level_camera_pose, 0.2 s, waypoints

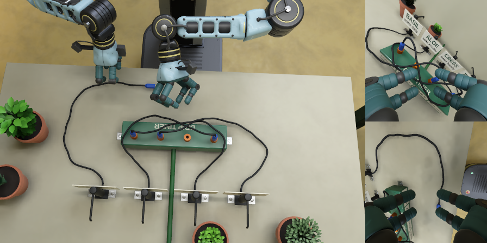R -207 947 419, -2 95 -31, 5 31 95, 33, tips 18 -25 111, 19 25 111, -19 24 111, -19 -25 111. L -8 907 305, 15 54 -83, -73 -50 -46, 26, tips 19 21 109, 19 -21 109, -19 -21 109, -19 21 109. Camera 1058, 0 96 28, 100 0 0
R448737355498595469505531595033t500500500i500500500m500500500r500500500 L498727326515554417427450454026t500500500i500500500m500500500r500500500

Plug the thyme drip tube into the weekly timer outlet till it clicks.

R454738356498595470505530595028t501502498i500498498m500498498r500502498 L505725329516569430445447435026t500499500
